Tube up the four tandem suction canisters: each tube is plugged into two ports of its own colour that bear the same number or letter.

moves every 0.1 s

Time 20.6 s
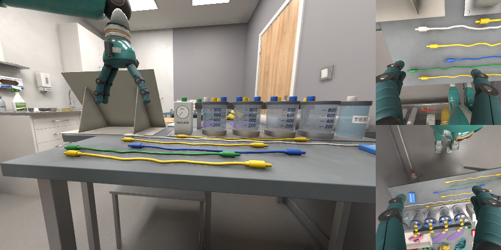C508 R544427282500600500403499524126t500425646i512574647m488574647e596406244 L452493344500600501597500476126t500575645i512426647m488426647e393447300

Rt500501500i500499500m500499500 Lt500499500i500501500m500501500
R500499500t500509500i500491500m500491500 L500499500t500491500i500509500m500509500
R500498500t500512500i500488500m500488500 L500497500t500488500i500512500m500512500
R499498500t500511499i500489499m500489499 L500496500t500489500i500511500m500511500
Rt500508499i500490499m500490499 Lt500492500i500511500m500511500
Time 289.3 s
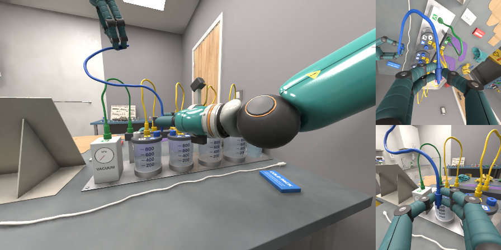C508 R485507336430506571571502570007t500488644i512511646m488512646e584465269 L449454350515589542438476574008t500514644i512489646m488488646e392433277

R521490515500506501500 L509505501512519519500
R521489515501506501500 L510505501512519520500e504495500
R521489515501505500500 L510505501511519520500
R522488516500505501500 L509504501511518520500
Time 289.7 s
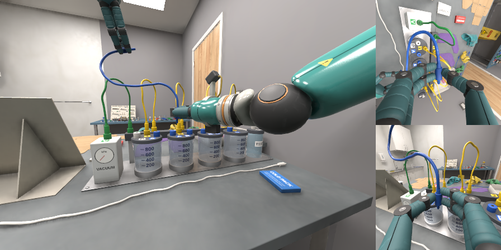C508 R494502342436504576576502564007t500488644i512511646m488512646e588462267 L453456350503583555473448581008t500514644i512489646m488488646e394432277

R523489516500506501500 L508505501511517520500
R525489516501506500500e507491494 L508504501511517520500
R527487516502506500500e508490494 L508503500511517520500
R529487517501507501500 L508502500512516521500
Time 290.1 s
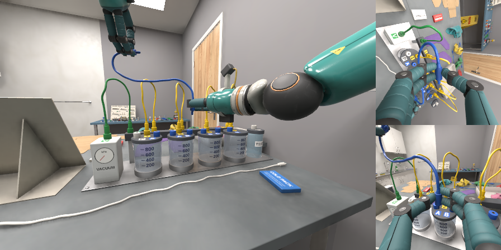C508 R506497350443503582582502557007t500488644i512511646m488512646e592458264 L456458351494572569512432572008t500514644i512489646m488489646e395431278

R532489517501507501500 L507503500512516521500
R534484518502508501500 L506500500512515520500e498497497
R535485518502508500500 L506500500512514519500
R536487517502508500500 L509503502512514520500
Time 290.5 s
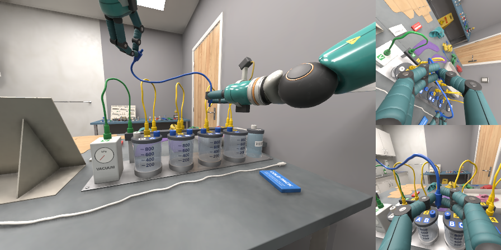C508 R521490358453500588588501547007t500488644i512511646m488512646e596456260 L460457351492555583548429552000t500504641i512497642m488496643e395431277

R535489517502508500500 L514508505511514521500t500487494i500509497m500510496
R531491515501507500500 L522513508510515522500t500490495i500507498m500507498
R528492513501506500500 L529517511509515523500t500506505i500494505m500495505
R517496508501504500500 L523514508506510516500t500505505i500498504m500497504
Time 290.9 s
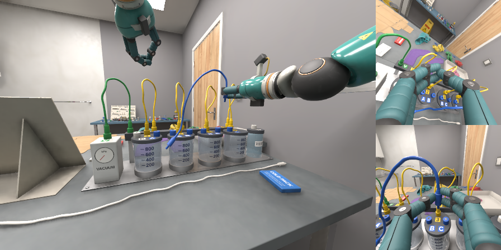C508 R534486364461499592592500539007t500488644i512511646m488512646e600455258 L470463355495540591578445529000t500506643i512495645m488495645e400432282

R506499503 Lt500502504m500500503
Lt500499501i500500501m500501500
L498499499500500500500t500489495i500509496m500510496
L500500500t500478487i500518491m500518491
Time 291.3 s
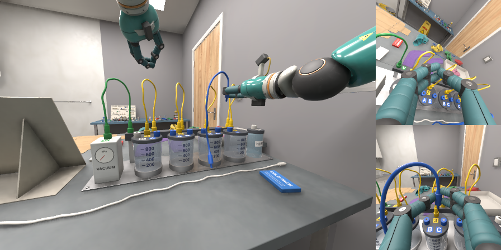C508 R535486364462498593593500538007t500488644i512511646m488512646e600455258 L471463355495539592580446527000t500504644i512497646m488497646e402432283

Lt500474483i500522488m500522488
R500500500 L500500500t500481489i500516492m500516492
Lt500488493i500510495m500510495
Lt500495497i500504498m500504498
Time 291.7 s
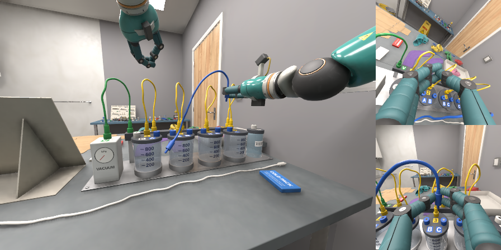C508 R535486364462498593593500538007t500488644i512511646m488512646e600455258 L471463355495539592580446527000t500502643i512499645m488499645e402432283

Lt500501500i500499500m500499500
Lt500502500i500499500m500498500
Li500499500m500499500
hold
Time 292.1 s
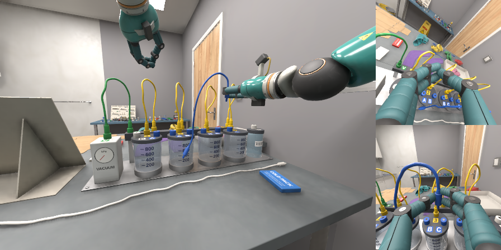C508 R535486364462498593593500538007t500488644i512511646m488512646e600455258 L471463355495539592580446527000t500505644i512497646m488497646e402432283

hold
hold
hold
hold
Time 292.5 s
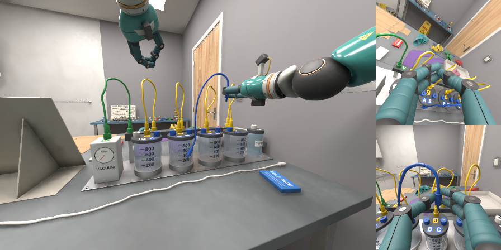C508 R535486364462498593593500538007t500488644i512511646m488512646e600455258 L471463355495539592580446527000t500505644i512497646m488497646e402432283

hold
hold
hold
hold
